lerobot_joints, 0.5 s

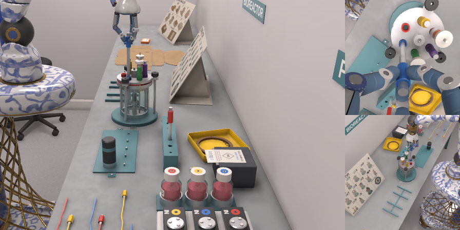R joints -11 7 5 109 -1 65 -1, 427 102 331, -1 0 -100, 96 29 -1, 11, tips 0 -13 146, 12 7 147, -13 7 146. Torso joints 579. Base. Camera 705 -1297 668, -7 91 -41, 100 9 3
{"j1.pos": -11.2, "j2.pos": 6.6, "j3.pos": 4.7, "j4.pos": 109.0, "j5.pos": -0.7, "j6.pos": 64.9, "j7.pos": -0.8, "grip.pos": 8, "thumb_x.pos": 0.0, "thumb_y.pos": -12.6, "thumb_z.pos": 146.4, "index_x.pos": 11.8, "index_y.pos": 7.1, "index_z.pos": 146.6, "middle_x.pos": -12.9, "middle_y.pos": 7.3, "middle_z.pos": 146.4, "t1.pos": 579.0, "forward.pos": 0.0, "left.pos": 0.0, "turn_left.pos": 0.0}

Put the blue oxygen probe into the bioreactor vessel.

{"j1.pos": -11.3, "j2.pos": 12.8, "j3.pos": 4.7, "j4.pos": 117.1, "j5.pos": -1.5, "j6.pos": 50.6, "j7.pos": -0.1, "grip.pos": 0, "thumb_x.pos": 0.0, "thumb_y.pos": 3.0, "thumb_z.pos": 137.8, "index_x.pos": -8.2, "index_y.pos": -4.4, "index_z.pos": 133.0, "middle_x.pos": 7.0, "middle_y.pos": -3.8, "middle_z.pos": 133.8, "t1.pos": 579.0, "forward.pos": -0.1, "left.pos": 0.0, "turn_left.pos": 0.0}
